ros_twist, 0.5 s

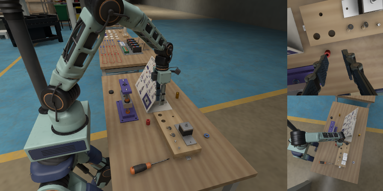R 476 102 208, -1 0 -100, 7 -100 0, 35. Base. Camera 194 -592 699, 22 82 -53, 96 -26 0

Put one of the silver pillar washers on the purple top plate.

twist: {linear: {x: 0.086, y: -0.120, z: -0.174}, angular: {x: 0.00, y: -0.01, z: -1.06}}
gripper: {position: 0.035}
cmd_vel: {linear: {x: 0.000, y: 0.000}, angular: {z: 0.000}}
